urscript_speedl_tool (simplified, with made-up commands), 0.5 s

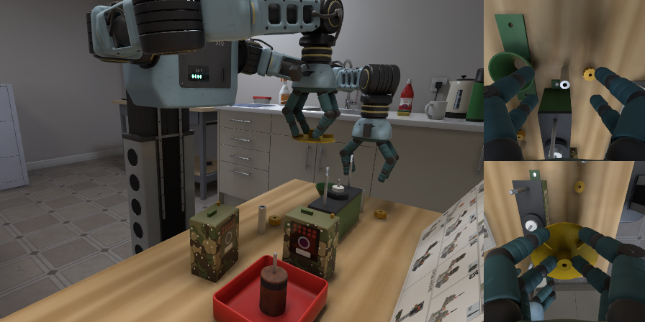R 146 85 605, -1 100 1, -78 -1 62, 30, tips 19 -23 131, 19 23 131, -19 16 130, -19 -16 130. L 313 196 678, 0 100 0, 78 0 -62, 64, tips 18 40 131, 19 -40 131, -19 -40 131, -19 40 131. Base. Camera 298, 1 25 97, 100 -2 0

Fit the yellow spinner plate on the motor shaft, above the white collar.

right: speedl(in_tool([0.007, -0.089, 0.099, 0.00, 0.00, 0.00]), a=5)
right: rq_move(186)
right: set_thumb([0.000, 0.000, 0.000])
right: set_index([0.000, 0.000, 0.000])
right: set_middle([0.000, 0.000, 0.000])
right: set_ring([0.000, 0.000, 0.000])
left: speedl(in_tool([0.000, 0.000, 0.000, 0.00, 0.00, 0.00]), a=5)
left: rq_move(106)
left: set_thumb([0.000, 0.000, 0.000])
left: set_index([0.000, 0.000, 0.000])
left: set_middle([0.000, 0.000, 0.000])
left: set_ring([0.000, 0.000, 0.000])
set_base([0.000, 0.000, 0.000])
